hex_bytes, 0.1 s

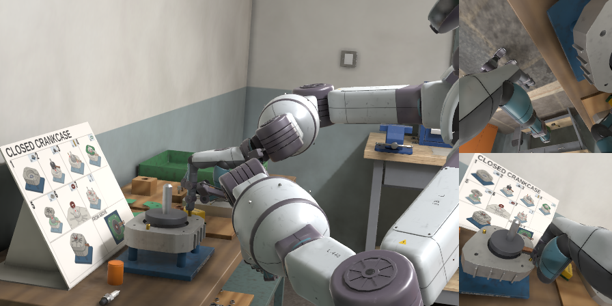R -57 403 1607, -34 94 4, -85 -32 42, 0, tips 29 54 100, 26 59 153, 8 54 93. L 107 445 1528, 27 16 95, -13 -97 20, 119, tips 21 14 152, 30 -130 154, 6 -130 154. Base. Camera 1380, 1 17 99, 100 -7 0

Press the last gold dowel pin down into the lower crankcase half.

800800800800800800FFF800800800800800800800800800800800800800800800000800800800800800800800800800800800800
